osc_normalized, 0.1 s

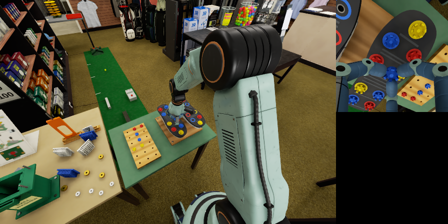R 464 -15 168, 0 1 -100, -24 97 1, 18, tips 0 -18 132, 14 9 132, -15 8 132. Base. Camera 45 184 773, 62 -22 -76, -34 -94 0

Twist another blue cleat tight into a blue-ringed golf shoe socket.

[-0.015, -0.147, -0.004, -0.001, 0.002, 0.103, 0.95, 0.000, 0.000, 0.000, 0.000, 0.000, 0.000, 0.000, 0.000, 0.000, 0.000, 0.000, 0.000]
